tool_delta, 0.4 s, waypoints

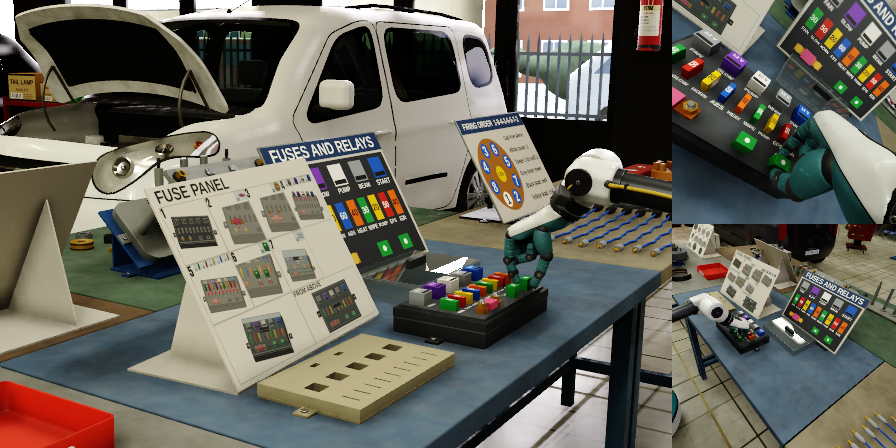R 331 393 1542, -1 100 2, -83 -2 56, 6, tips 15 32 124, 16 62 125, 6 45 63, -10 43 56, -22 41 51. Base. Camera 457, 0 19 98, 100 -1 0

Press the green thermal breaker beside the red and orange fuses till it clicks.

R500499475500500500507t500495500i500505500m500500506r500498506l500498505 B500500500
